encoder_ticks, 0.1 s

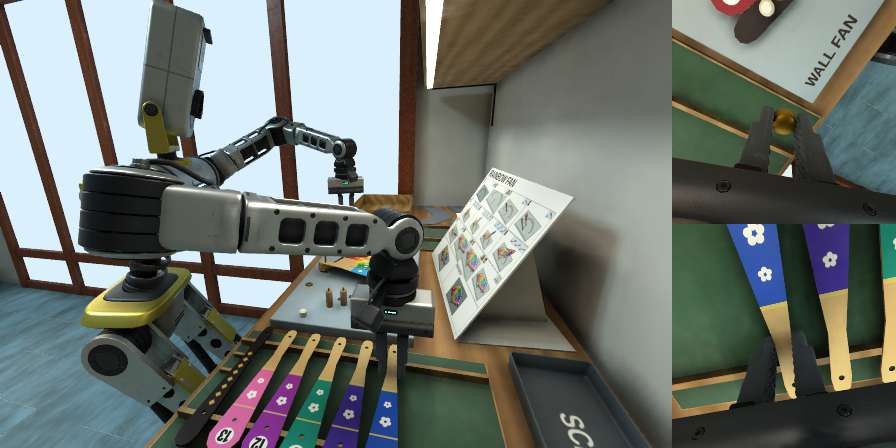R joints 106 59 -118 82 -80 77 -52, 485 -398 852, 0 -1 -100, -95 33 0, 15. L joints 123 36 -126 92 116 -75 131, 482 198 938, 0 0 -100, -100 6 0, 20. Torso joints 332. Base. Camera 389 -778 1186, 6 96 -27, 100 -7 -4
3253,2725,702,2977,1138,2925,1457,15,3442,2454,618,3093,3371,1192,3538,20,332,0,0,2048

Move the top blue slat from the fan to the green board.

3254,2724,702,2977,1138,2925,1458,25,3442,2454,618,3093,3372,1191,3538,0,332,0,0,2048
